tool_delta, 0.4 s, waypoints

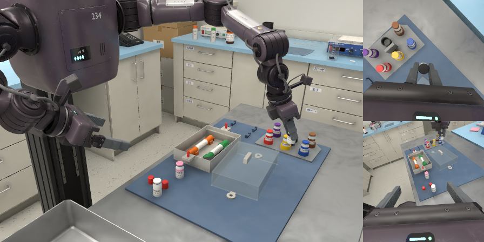R -162 348 670, 63 51 58, 62 11 -78, 110. L 336 454 874, 40 92 4, 9 0 -100, 23. Base. Camera 1420, 0 43 90, 100 0 0

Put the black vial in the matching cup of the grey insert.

R500500500 L559370539521501452496 B500500500
